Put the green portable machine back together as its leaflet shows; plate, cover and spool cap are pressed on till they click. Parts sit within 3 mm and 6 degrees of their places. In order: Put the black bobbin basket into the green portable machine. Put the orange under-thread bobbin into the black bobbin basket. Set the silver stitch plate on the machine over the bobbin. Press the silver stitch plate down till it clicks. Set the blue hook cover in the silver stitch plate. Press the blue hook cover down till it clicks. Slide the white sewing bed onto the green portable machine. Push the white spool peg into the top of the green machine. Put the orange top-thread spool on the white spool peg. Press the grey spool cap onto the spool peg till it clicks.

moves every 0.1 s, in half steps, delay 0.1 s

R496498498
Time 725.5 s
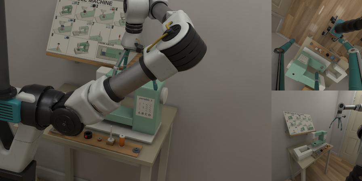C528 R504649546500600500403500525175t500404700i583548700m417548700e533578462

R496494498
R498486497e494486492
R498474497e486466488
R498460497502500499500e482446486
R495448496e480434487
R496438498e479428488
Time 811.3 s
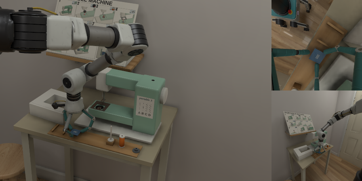C528 R446740584501600503529497595050t500469670i527515671m473516671e502606548

Rt500503497i498499497m502498497
Rt500508497i493496497m507496497
Rt500502500i499500500m501500500
Rt500500501i497499500m503499500
Rt500499500i496499499m504499499
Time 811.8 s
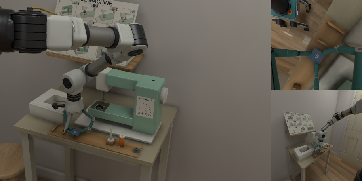C528 R445740584501600503529497596044t500473669i526514669m474514670e502607549

Rt500504497i493497496m507497496
Rt500504497
Rm506498496
hold
hold
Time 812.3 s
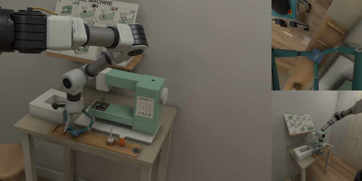C528 R446740584501600503529497596041t500476666i526513668m474512668e502607549

R499484498
R503472501
R515458514504500499500
R532450527508500497500
R548440543511502496500
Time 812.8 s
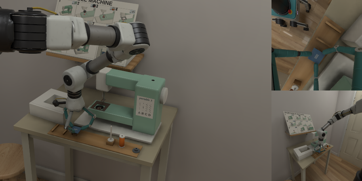C528 R447736585501600504529496595041t500476666i526512668m474512667e503605547

R561430555513502495500
R569426561515502495500
R571428565517502494500
R565440567515502495500
R556458570511502494500
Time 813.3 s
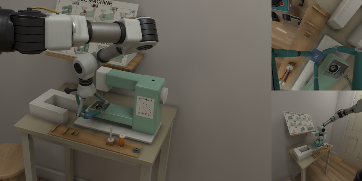C528 R460722597504599514530485594041t500476666i526512668m474512667e510597540

R542480574e495490510
R533498573e483502525
R523504560502500499500e483504525
R513504544
R508502523
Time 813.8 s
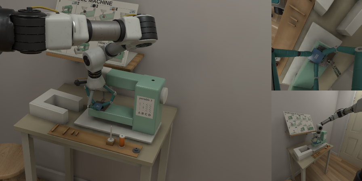C528 R469720612506598517531482593041t500476666i526512668m474512667e509596542

hold
R499498503
hold
hold
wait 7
R503500501498500494500
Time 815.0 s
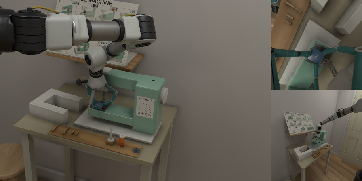C528 R469720614506598518531481593041t500476666i526512668m474512667e508596543

R504502505497500491500
R504504505
R501504504500498494500
R497502499
R495500498499500498500
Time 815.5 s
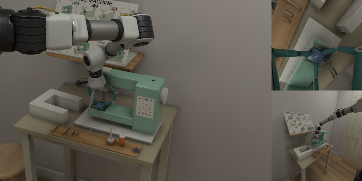C528 R471721615510598517529481594041t500476666i526512668m474512667e506596545

R494500496
R494500496
Rt500498502i496500499m504500500
Rt500495504i499502501m501502502
Rt500492505i502503503m499503504
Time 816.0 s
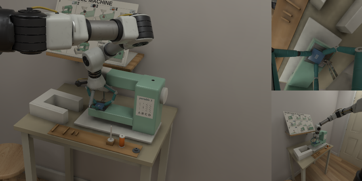C528 R470722615510598517530481594042t500476666i525513668m474513668e506597546

R496498495t500492505i503503503m499503503
Rt500491505i503502503m499502502
Rt500490505i501501501m499501501
Rt500489505
Rt500488506i499500500
Rt500487506
Rt500486506m499501500
Rt500485507
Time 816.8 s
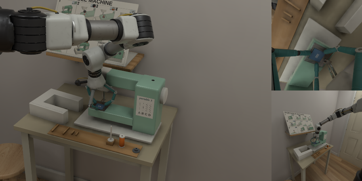C528 R470721615510598517530481593047t500473669i527516672m473515672e506596546

Rt500484507m499502500
Rt500483507
hold
Rt500482506m498503499
hold
Rt500481506
Rt500481506m498504500
Rt500481506
Rt500481506
Rt500481506m497504500
Rt500481506
R498500494502500499500t500481506
R499494492510504503500t500480506m497504500
R499490492512504504500t500494501i495497496m504499497
R500490494511504502500t500498500i491494496m510494497
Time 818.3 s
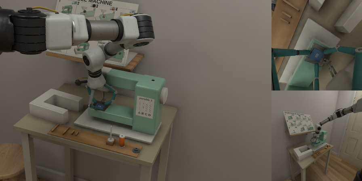C528 R470720616509598519532479593050t500469670i527516672m472516671e507596545

R503496501511502501500t500505499i491494497m511493497
R501494510508502499500i492495499m508495499
R501496510508500497500m505497499
R501498510508500497500i495497499m505497499
Ri496498500m504497500
